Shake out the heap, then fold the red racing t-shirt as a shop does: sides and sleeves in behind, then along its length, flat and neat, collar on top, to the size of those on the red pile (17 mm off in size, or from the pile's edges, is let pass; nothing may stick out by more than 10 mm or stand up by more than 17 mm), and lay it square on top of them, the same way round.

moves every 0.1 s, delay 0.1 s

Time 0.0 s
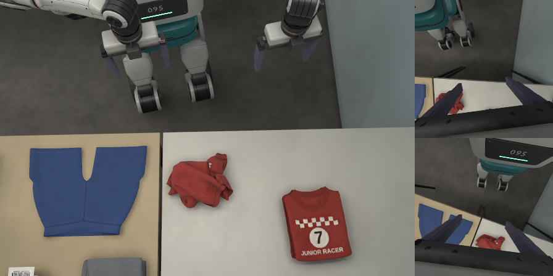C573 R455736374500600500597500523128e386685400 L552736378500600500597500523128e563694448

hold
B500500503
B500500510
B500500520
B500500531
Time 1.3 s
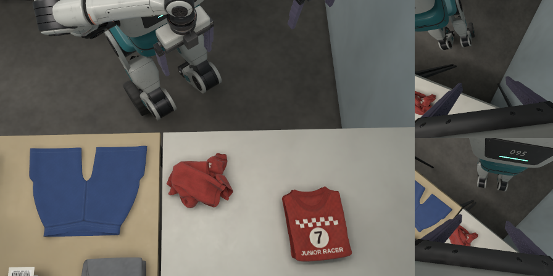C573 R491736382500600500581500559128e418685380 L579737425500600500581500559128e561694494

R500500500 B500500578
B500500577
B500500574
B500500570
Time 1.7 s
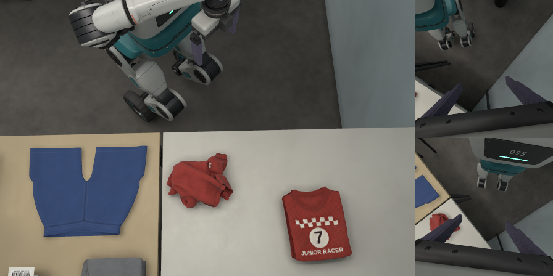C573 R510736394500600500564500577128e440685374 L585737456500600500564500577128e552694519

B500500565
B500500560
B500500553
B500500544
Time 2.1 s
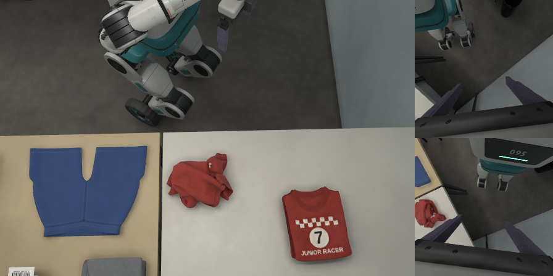C573 R523736407500600500549500587128e458685374 L585737482500600500549500587128e540694537

L500500499 B500500535
B500500526
R499500499 B500500516
L501500499
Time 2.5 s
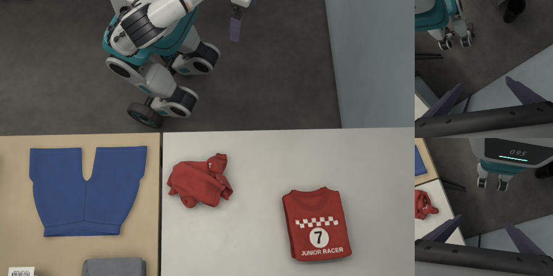C573 R528736413500600500541500591128e465685374 L583737493500600500541500591128e534694544

B507500501
L500500499 B519500500
R502501499 B532500500
B543500500
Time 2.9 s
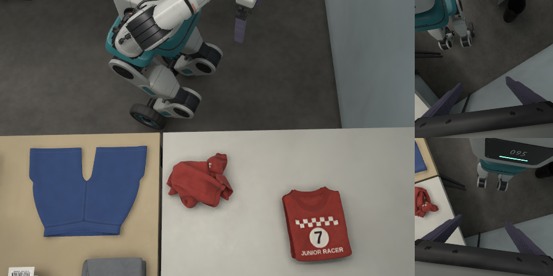C573 R534736410500600500541500591128e472685371 L590736490500600500541500591128e541694541

B551500501
B557500501
B561500501
B561500501
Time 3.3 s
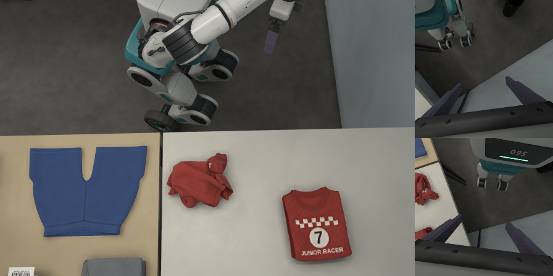C573 R557736400500600500541500591128e495685361 L613736480500600500541500591128e563694531

B557500501
B551500501
B543500501
B532500500
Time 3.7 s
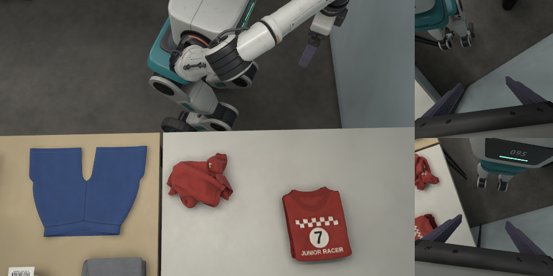C573 R579736390500600500540500591128e517685351 L635737471500600500540500592128e584694521

B520500500
B508500500
hold
hold
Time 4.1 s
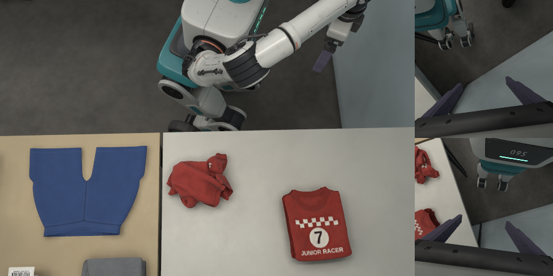C573 R584736388500600500540500591128e522685349 L639737468500600500540500592128e589694519

B501500498
B504500492
B506500484
B508500475
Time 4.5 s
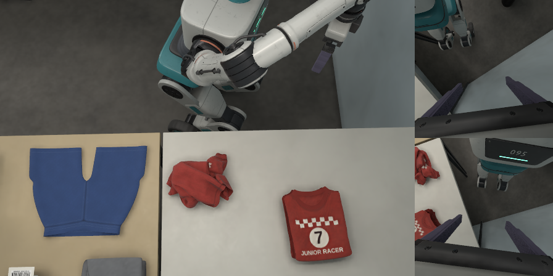C573 R584736386500600500543500590128e520685348 L641737465500600500543500590128e592694517

L500500499 B510500467
R500500499 B511499460
B513499452
B515499445
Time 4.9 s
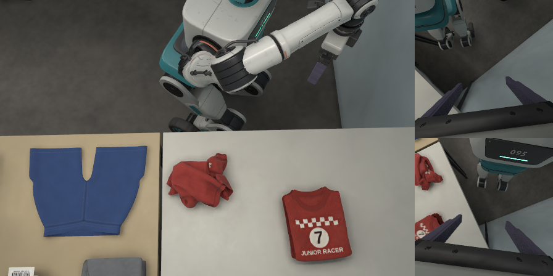C573 R580736374500600500554500584128e513685345 L647737446500600500553500585128e605694503

L500500499 B517499440
B519499435
L500500499 B520499430
B520499426
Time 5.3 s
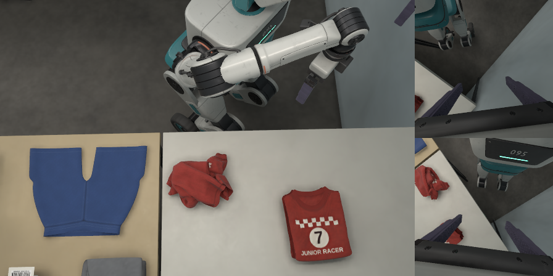C573 R573736357500600500569500572128e501685342 L652737413500600500569500572128e623694478

R499500500 B521499423
R499500500 B522498422
B522498421
B522498420
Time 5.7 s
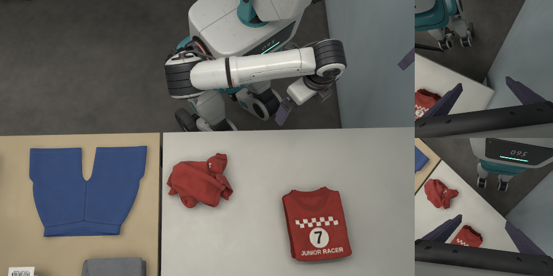C573 R559736339500600500585500553128e485685342 L650737374500600500585500553128e637694444

B522499421
B522499423
L500500500 B521499426
B520498429
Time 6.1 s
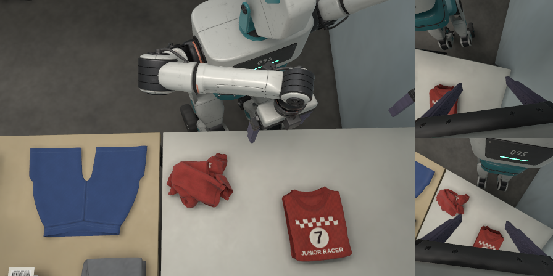C573 R541736325500600500595500531128e470685345 L638737337500600500595500531128e642693408

B518498433
B517499439
B515500445
B514500451
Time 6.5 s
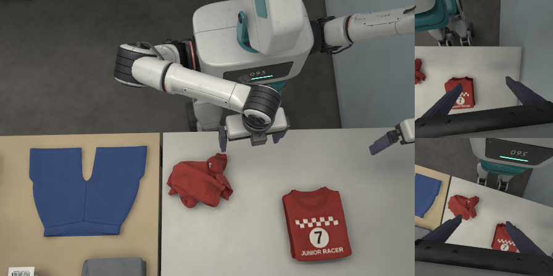C573 R524736317500600500599500512128e459685351 L622737310500600500599500512128e640693379

B512499457
R500500500 B510499465
L501500501 B507500474
B505500482
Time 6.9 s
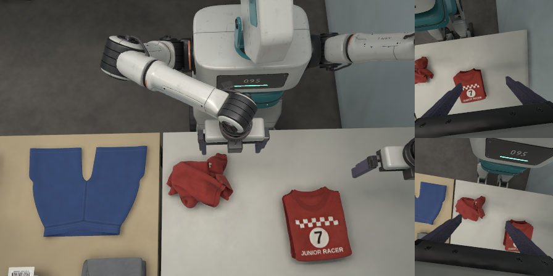C573 R514736314500600500600500501128e453685355 L610737296500600500600500501128e636694363

B503500490
R501500500
R501500500
L501500501
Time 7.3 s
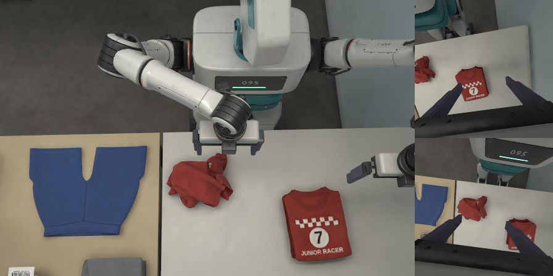C573 R513736314500600500600500499128e452685355 L609737295500600500600500499128e635694360

hold
hold
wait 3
R500501500e498496499 L500501500e503496501
Re497492499 Le504493501
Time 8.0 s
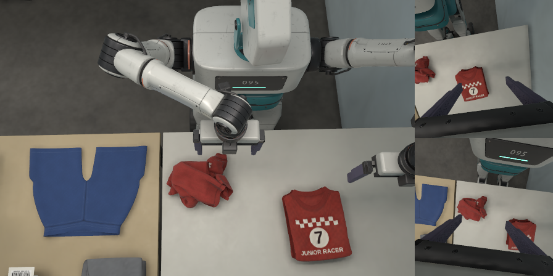C573 R513736313500600500600500499128e452684355 L609737295500600500600500499128e636693361

Re497490499 Le505492501
Re496489498 Le506491501
Re496487497 Le507490501
Re496486497 Le507488501
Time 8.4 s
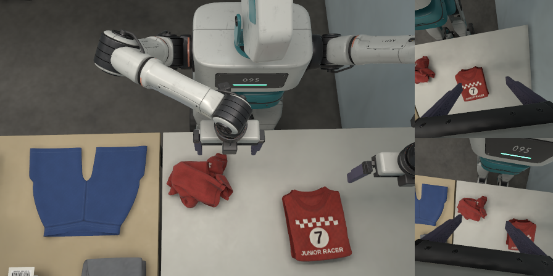C573 R513736313500600500600500499128e451679354 L609737295500600500600500499128e638689361

Re496485497 Le507487501
Re496484497 Le507486500
Re496483496 Le507486500
Re497483496 Le507486500
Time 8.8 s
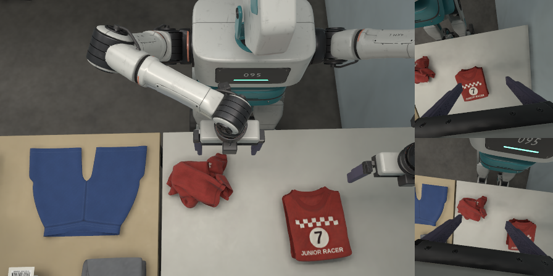C573 R513736313500600500600500499128e449672353 L609737295500600500600500499128e641683361

Re497483496 Le506486500
Re498484496 Le505486500
Re498484496 Le505486499
Re498484495 Le505486499
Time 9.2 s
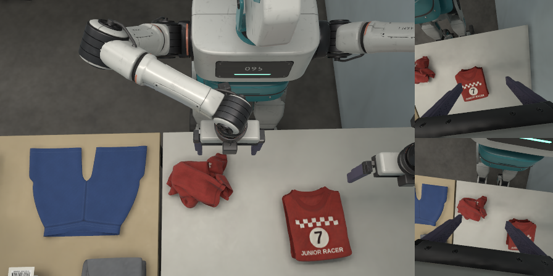C573 R513736313500600500600500499128e448665351 L609737295500600500600500499128e644676361

Re499485496 Le505487499
Re499486496 L500500500e504489499
Re500489497 Le503490499
R500499500e500491497 Le502492499
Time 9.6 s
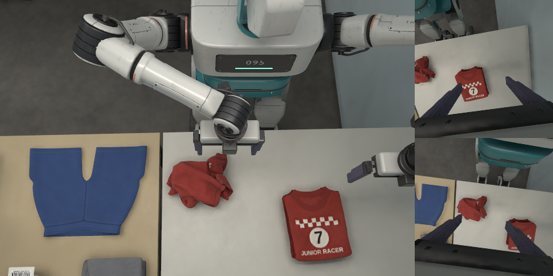C573 R513736314500600500600500499128e448658349 L609737295500600500600500499128e645671360

Re500493498 L500499500e502494499
Le501495500
hold
hold
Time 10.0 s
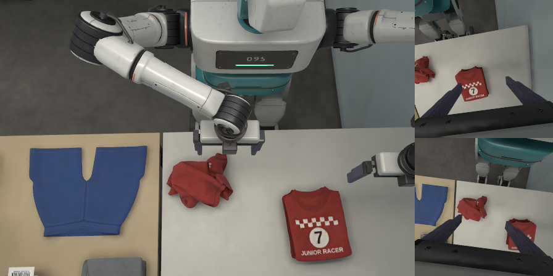C573 R513736313500600500600500499128e447656348 L609737295500600500600500499128e646669360

hold
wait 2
R502500501501500499500
R506501503502501497500
R510503505503502494500
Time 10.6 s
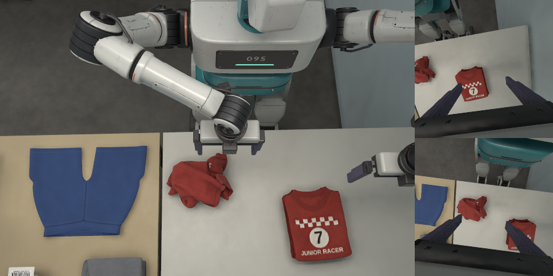C573 R514736314501600501600499499128e447657348 L609737295500600500600500499128e646669360

R513504507504502491500
R518503508506503489500
R522501509508505487500
R525500511509506484500
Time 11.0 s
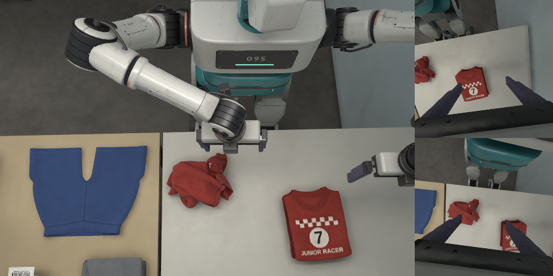C573 R521738317516598508599485494128e443661345 L609737295500600500600500499128e646669360

R527497512511508482500
R529493511513510480500
R530488508514511479500
R530483505515513478500
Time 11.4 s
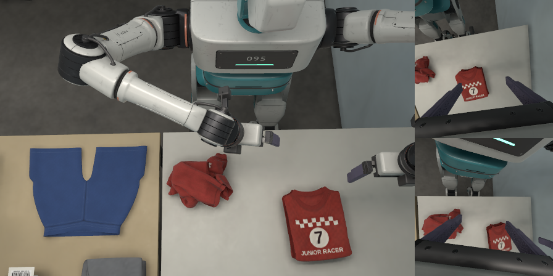C573 R533736322545587521589460476128e435670341 L609737295500600500600500499128e646669360

R528477501517515476500
R524472495520518475500
R518469487522520475500e473539497
R511466477523522475500e473540501
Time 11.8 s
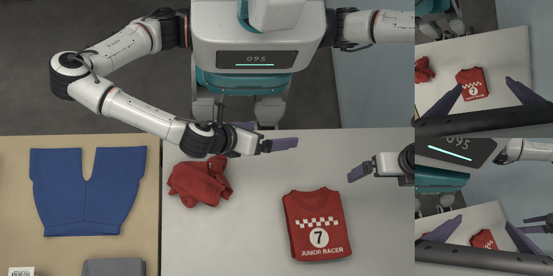C573 R545725321578557525560444443128e424685339 L609737295500600500600500499128e646669360

R502466467525525476500e474539506
R492469457527527476500
R480476448529528476500
R467485441530530478500
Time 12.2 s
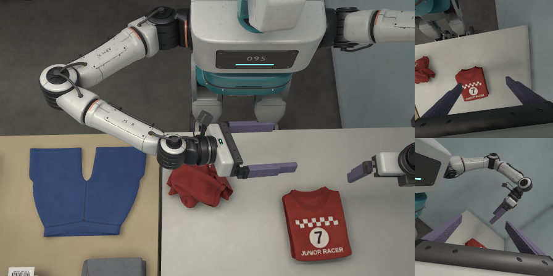C573 R544710305598517504511461408128e413702344 L609737295500600500600500499128e646669360

R453497436532532480500
R440511435533533480500
R429526437534534482500
R418542444536535484500
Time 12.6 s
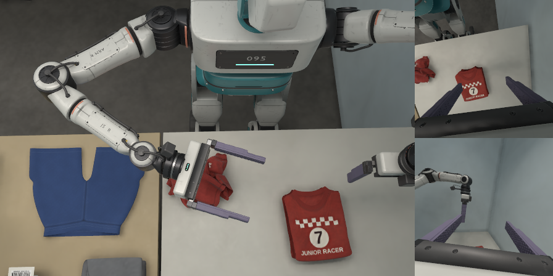C573 R521712276590496458458515410128e402715357 L609737295500600500600500499128e646669360

R409557456537536485500
R410563472537534486500
R432549487532526485500e491503531
R461530497526516484500e496501516
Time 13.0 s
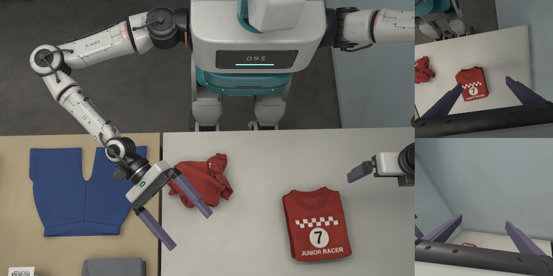C573 R482736260558515420434566464128e396720374 L609737295500600500600500499128e646669360

R478520502522510484500e498498510
R483515504521509484500e498497508
R486516507521509483500
R490515510520508482500
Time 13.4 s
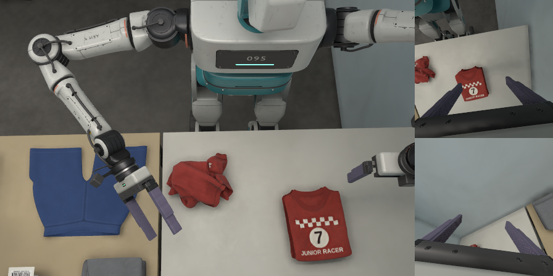C573 R471745261550529419451587501128e395719378 L609737295500600500600500499128e646669360

R492514512520507482500
R495512514520505483500
R498510516520505482500
R501508517519504482500
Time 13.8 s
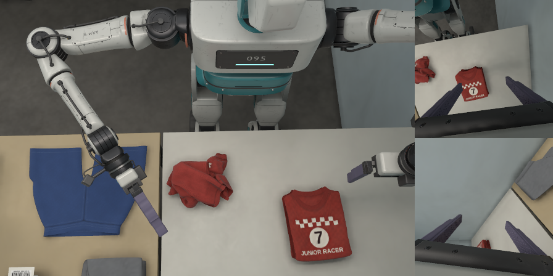C573 R468752267552540424478592533128e395717382 L609737295500600500600500499128e646669360

R503505518519503482500
R503503518519503483500
R501501520520502484500
R500497524521501485500
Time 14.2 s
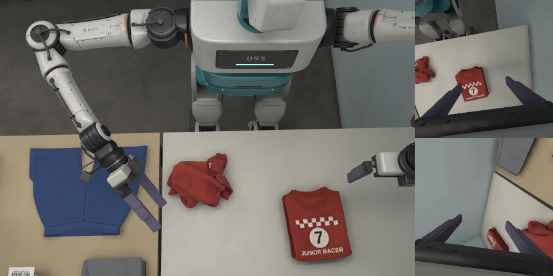C573 R469754275560546434504580560128e394716386 L609737295500600500600500499128e646669360

R501491528520498486500
R504486530519496486500
R506480531517495486500
R506476532515493487500
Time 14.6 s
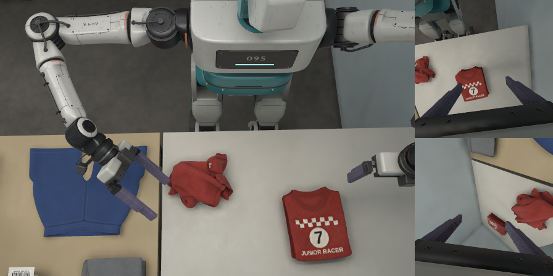C573 R470749288572549451517556581128e394714391 L609737295500600500600500499128e646669360

R502478532513491492500
R493486527509491500500
R486496522506492506500e500495503
R481503518505493509500e500494502 Le500497500
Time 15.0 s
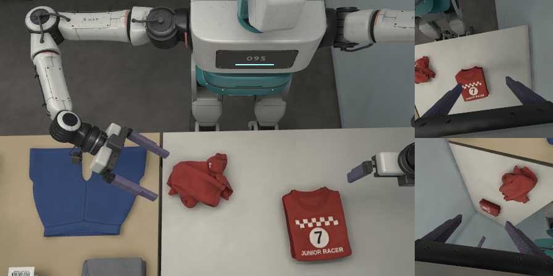C573 R469741301580551469510540591128e394713394 L609737295500600500600500499128e646668360

R479505516505495511500
R480505514504496511500
R481503512504497509500
R482503511504498508500
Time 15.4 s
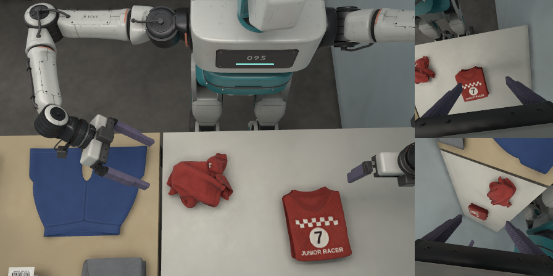C573 R460743308573565478498534594128e394712395 L609737295500600500600500499128e646668360

R484502510503498507500
R486501509503498506500
R489501507503499505500
R491501504502499504500
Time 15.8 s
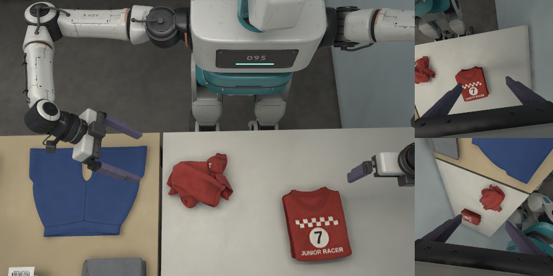C573 R453743312567573484492529595128e394711395 L609737295500600500600500499128e646668360

R494500503501499503500
hold
hold
R500500500
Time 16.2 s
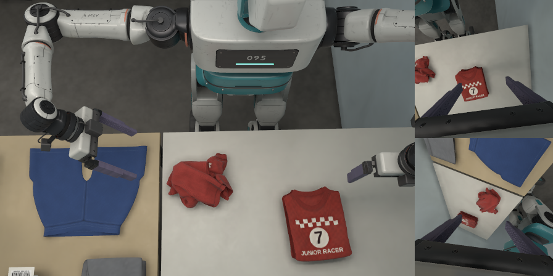C573 R451744313564575485490527596128e394711395 L609737295500600500600500499128e646668360

hold
L502500501
L505499502499500502500
L507499503499501503500e507502510
L509499504499501503500e508502512
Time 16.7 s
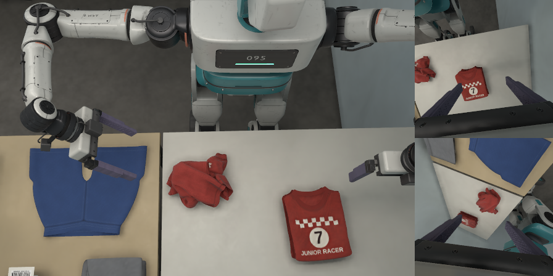C573 R451744313564575485490527596128e394711395 L611736296498600499600502499128e648669363

L511499505498501504500e511505515
L513500506497502506500e513507518
L513500507497503507500e515509520
L511501508496503508500e516513521
